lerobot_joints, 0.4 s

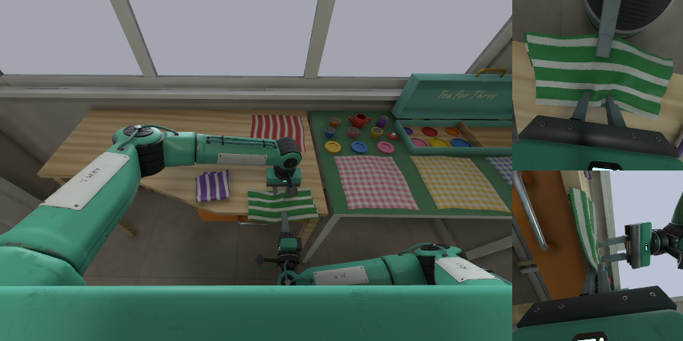R joints 30 32 -102 109 -66 -93 16, 435 -98 742, 100 0 1, -1 1 100, 3. L joints 73 5 -100 83 76 -77 -100, 522 -91 754, -3 -1 -100, 1 100 -1, 32. Torso joints 612. Base. Head 0 52. Camera 129 -1 1396, 61 0 -79, 0 -100 0
{"right_j1.pos": 29.6, "right_j2.pos": 32.1, "right_j3.pos": -101.9, "right_j4.pos": 108.6, "right_j5.pos": -65.6, "right_j6.pos": -93.4, "right_j7.pos": 16.1, "right_grip.pos": 3, "left_j1.pos": 73.2, "left_j2.pos": 4.7, "left_j3.pos": -100.1, "left_j4.pos": 82.5, "left_j5.pos": 76.3, "left_j6.pos": -76.7, "left_j7.pos": -99.6, "left_grip.pos": 29, "t1.pos": 612.0, "forward.pos": 0.0, "left.pos": 0.0, "turn_left.pos": 0.0, "pan.pos": -0.1, "tilt.pos": 52.0}

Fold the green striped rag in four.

{"right_j1.pos": 29.7, "right_j2.pos": 32.2, "right_j3.pos": -101.9, "right_j4.pos": 108.6, "right_j5.pos": -65.6, "right_j6.pos": -93.4, "right_j7.pos": 16.1, "right_grip.pos": 4, "left_j1.pos": 73.0, "left_j2.pos": 4.6, "left_j3.pos": -100.2, "left_j4.pos": 82.3, "left_j5.pos": 76.3, "left_j6.pos": -76.6, "left_j7.pos": -99.7, "left_grip.pos": 20, "t1.pos": 611.7, "forward.pos": 0.0, "left.pos": 0.0, "turn_left.pos": 0.0, "pan.pos": -0.1, "tilt.pos": 52.0}
